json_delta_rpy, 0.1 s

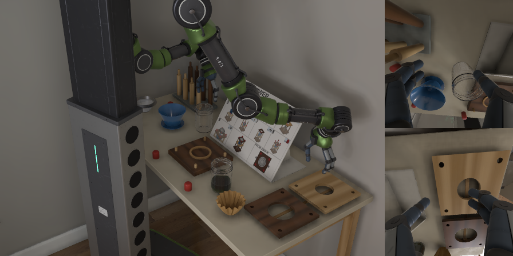R 416 -567 100, -2 -2 -100, -30 -95 2, 74, tips 0 -46 146, 12 45 147, -12 45 147. L 562 57 145, 0 1 -100, -30 -95 -1, 96, tips 0 57 146, 12 -56 147, -12 -56 147. Base. Camera -1065 -1110 1170, 68 52 -52, 61 -79 0

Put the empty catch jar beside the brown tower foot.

{"left": {"position": {"x": -7.3, "y": -3.5, "z": 3.1}}}
